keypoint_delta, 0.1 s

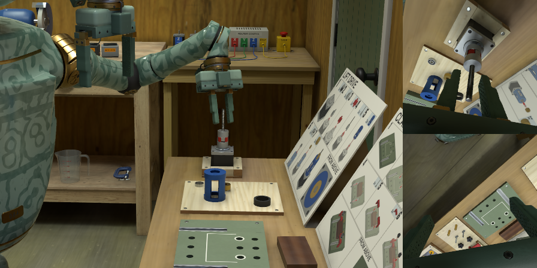R -168 227 1197, 0 100 0, 52 0 85, 110. L 58 423 1650, 11 93 -35, 95 1 31, 28. Base. Camera 565, 0 27 96, 100 -1 0

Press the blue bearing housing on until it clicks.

R500500500 L499461485499504512500505511 B500500500
